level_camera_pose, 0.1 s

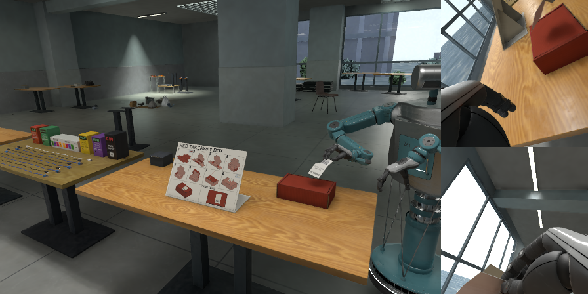R 522 494 1369, -86 40 -32, -48 -84 24, 0, tips 16 43 124, 22 51 124, 5 50 125. L 711 535 1105, 0 100 0, 100 0 -8, 96, tips 15 9 124, 21 -102 126, 4 -103 125. Base. Camera 1451, -1 29 96, 100 3 0
R630624592414540468452416524000t500500500i500500500m500500500 L678634526500600500600500492096t500500500i500500500m500500500 B500500500

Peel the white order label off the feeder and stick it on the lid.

Rt503514495i499490496m500495498 L678634526501600500600499492096i500499500m500500501 B500496501
